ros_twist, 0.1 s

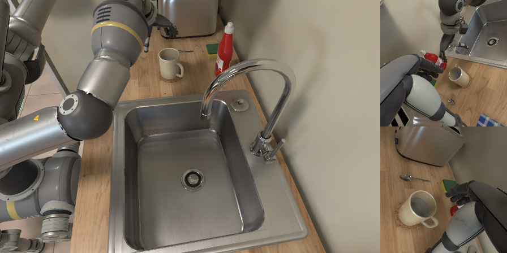R 687 150 1105, 0 0 -100, 71 71 0, 81, tips 13 -16 100, 18 94 101, 3 95 103, -11 95 100, -23 93 82. L 500 293 1274, 0 0 -100, -87 50 0, 81, tips 13 10 103, 18 -89 104, 3 -89 105, -11 -90 102, -24 -88 86. Camera 672 -507 1541, 12 58 -81, 99 -16 3

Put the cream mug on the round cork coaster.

finished: true
